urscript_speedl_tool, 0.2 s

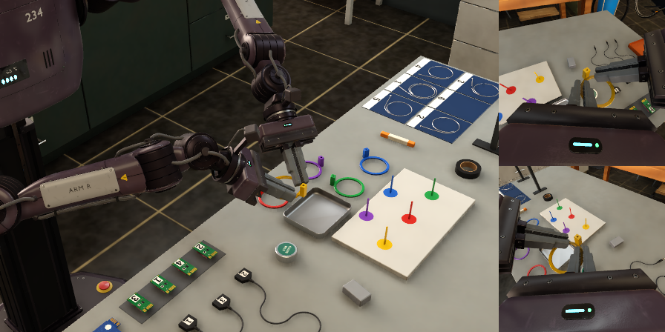R 66 867 1022, 81 57 11, 15 -2 -99, 5. L 92 868 1066, 27 57 -77, -95 0 -32, 5. Camera 1028, -1 62 79, 100 1 0

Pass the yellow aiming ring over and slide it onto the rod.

speedl(in_tool([0.000, 0.000, 0.000, 0.00, 0.00, 0.00]), a=5) # right
rq_move(217) # right
speedl(in_tool([0.000, 0.000, 0.000, 0.00, 0.00, 0.00]), a=5) # left
rq_move(255) # left
